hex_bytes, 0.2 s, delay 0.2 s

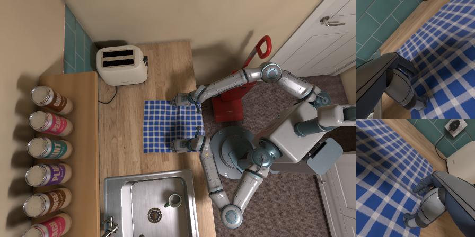R 19 1172 341, 0 100 1, -100 0 2, 55, tips 15 10 122, 21 78 123, 4 82 123, -13 79 119, -28 88 105. L 13 1172 110, 0 100 0, 100 0 -1, 55, tips 15 -10 122, 21 -78 123, 4 -82 123, -13 -83 120, -28 -88 105. Camera 1358, 0 98 22, 100 0 0

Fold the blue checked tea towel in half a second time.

8008008008008008008DC80081F8018007E78008007DD8008007DA8007F87E98058008008008008008008B77FE7DC80180081D80080082280080082B800800819806
